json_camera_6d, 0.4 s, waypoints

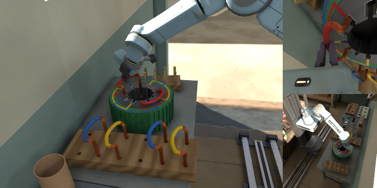R -56 -58 871, -28 57 77, 67 70 -26, 10. Base. Camera 561, -8 -83 -55
{"arm": {"position": [-0.056, -0.058, 0.871], "rotation": [0.687, -0.442, 0.577, 0.669, 0.695, -0.264], "gripper": 0.010}, "base": [0.000, 0.000, 0.000]}

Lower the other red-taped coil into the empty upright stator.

{"arm": {"position": [-0.054, -0.041, 0.883], "rotation": [0.687, -0.442, 0.577, 0.668, 0.696, -0.263], "gripper": 0.000}, "base": [0.000, 0.000, 0.000]}
